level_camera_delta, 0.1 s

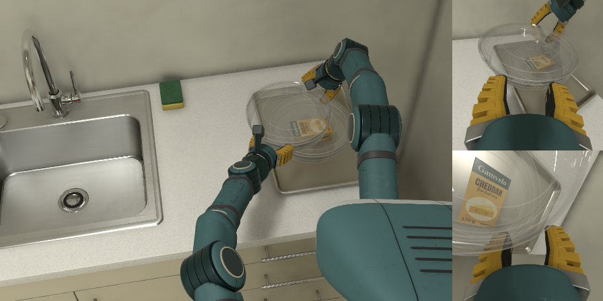R 204 1192 1250, -33 88 34, -64 -47 61, 51. L 71 1196 1044, 37 40 84, 91 0 -40, 59. Camera 1316, -3 76 65, 100 4 0

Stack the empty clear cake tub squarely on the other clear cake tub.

R534506507500500500497 L536503517501502500497
